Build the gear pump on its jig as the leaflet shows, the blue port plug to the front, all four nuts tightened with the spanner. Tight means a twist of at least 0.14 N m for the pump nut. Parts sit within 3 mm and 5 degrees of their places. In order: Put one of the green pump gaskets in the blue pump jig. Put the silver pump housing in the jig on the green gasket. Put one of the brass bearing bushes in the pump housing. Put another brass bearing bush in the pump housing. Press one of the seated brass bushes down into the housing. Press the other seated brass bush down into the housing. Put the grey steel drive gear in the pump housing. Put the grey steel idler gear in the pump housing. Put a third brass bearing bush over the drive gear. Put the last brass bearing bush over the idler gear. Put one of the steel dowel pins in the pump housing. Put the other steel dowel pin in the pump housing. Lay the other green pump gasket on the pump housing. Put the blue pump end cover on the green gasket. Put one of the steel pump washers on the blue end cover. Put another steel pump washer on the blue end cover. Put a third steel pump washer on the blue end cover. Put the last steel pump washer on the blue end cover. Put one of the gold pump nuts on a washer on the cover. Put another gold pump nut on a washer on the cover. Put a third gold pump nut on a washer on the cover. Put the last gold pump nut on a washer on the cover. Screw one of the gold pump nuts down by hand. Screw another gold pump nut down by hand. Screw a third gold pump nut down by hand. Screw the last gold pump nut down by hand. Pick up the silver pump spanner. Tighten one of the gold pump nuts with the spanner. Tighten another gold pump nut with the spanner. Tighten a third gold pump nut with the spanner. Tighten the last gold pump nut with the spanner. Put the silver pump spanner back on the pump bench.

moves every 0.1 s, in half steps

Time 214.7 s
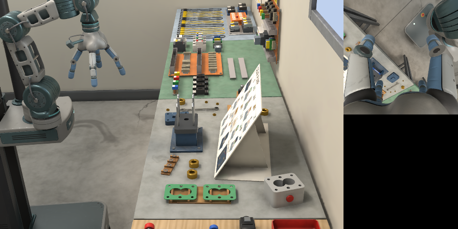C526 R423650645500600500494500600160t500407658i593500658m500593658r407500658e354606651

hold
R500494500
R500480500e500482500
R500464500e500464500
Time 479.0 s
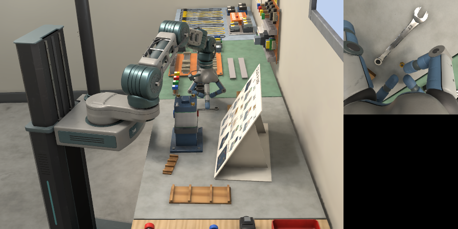C526 R527723730500599490506510599128t500374636i521500624m500521624r479500624e494628680

hold
hold
hold
R500516500500498500500
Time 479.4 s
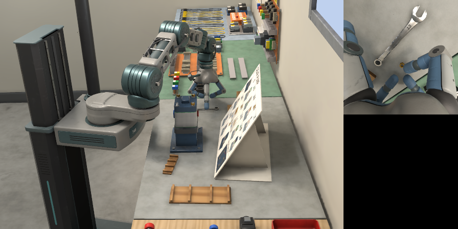C526 R527723730500599490507510599128t500374636i521500624m500521624r479500624e494628681

R500532500500494500500
R500536500500494500500
R500530500
R498518501500498500500
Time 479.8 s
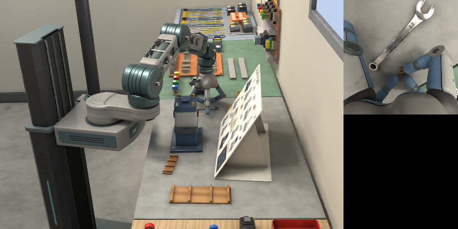C526 R527730730500599489504511599128t500374636i521500624m500521624r479500624e495631682

hold
hold
hold
Ri494500502r506500502
hold
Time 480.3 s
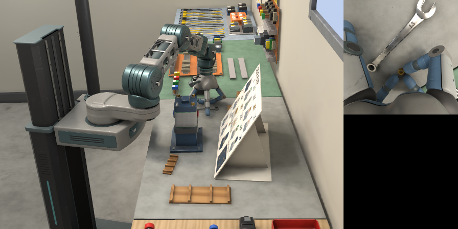C526 R527731731500599489503511599128t500374636i520500625m500521624r480500625e495632682

Ri494500502r506500502
Ri494500502r506500502
Ri493500502r507500502
Ri493500502r507500502
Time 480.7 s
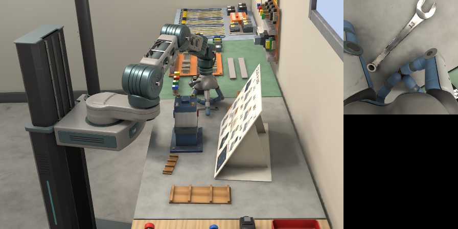C526 R527731731500599490503510599128t500374636i513500628m500521624r487500628e495632682

Ri493500501r507500501
Ri493500501r507500501
Ri493500501r507500501
Ri493500501r507500501
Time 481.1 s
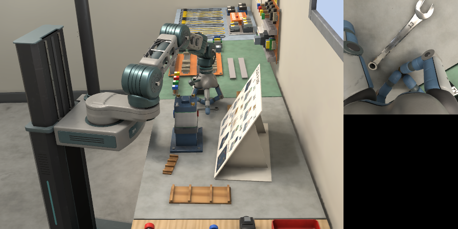C526 R527729731500599490503510599128t500374636i511500632m500521624r489500632e495631682

Ri493500501r507500501
Ri493500501r507500501
R500514496
R500502496
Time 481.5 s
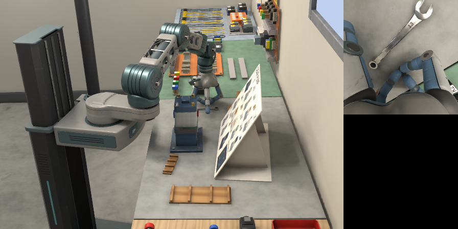C526 R527728731500600490503510599128t500374636i511500636m500521624r489500636e495631682

R500482496
R499446492
R494410487i493500501r507500501e482456468
R487396469
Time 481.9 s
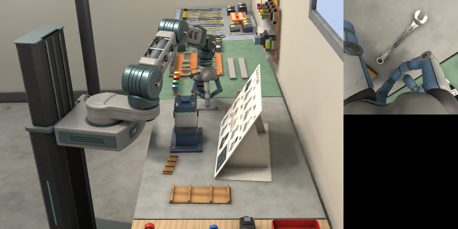C526 R526718729500599490503510599128t500374636i510500640m500521624r490500640e493625678

R482394449i493500501r507500501
R475398432500502500500i491500498r509500497
R470410419i490500495r510500495
R466420410
